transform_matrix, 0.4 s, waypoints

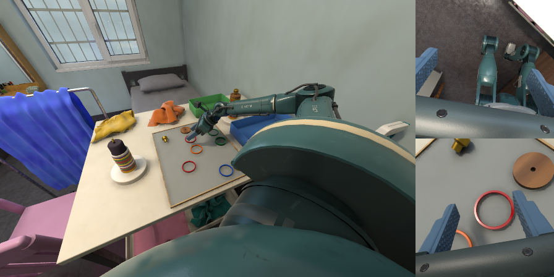R 498 -425 58, 61 35 -71, 51 -86 0, 67. L 351 225 343, 0 0 -100, 0 -100 0, 110. Base. Head -50 41. Camera 84 -65 490, 49 -58 -65, -76 -65 0
right matrix: 0.610 0.507 0.609 0.498 0.362 -0.862 0.354 -0.425 0.705 0.005 -0.709 0.058; gripper: 0.067
left matrix: 1.000 0.000 0.000 0.351 0.000 -1.000 0.000 0.225 0.000 0.000 -1.000 0.343; gripper: 0.110
base: 0.000 0.000 0.000
head: -0.868 0.711

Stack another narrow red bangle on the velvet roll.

right matrix: 0.612 0.497 0.615 0.497 0.355 -0.868 0.348 -0.435 0.706 0.005 -0.708 0.055
head: -0.866 0.711
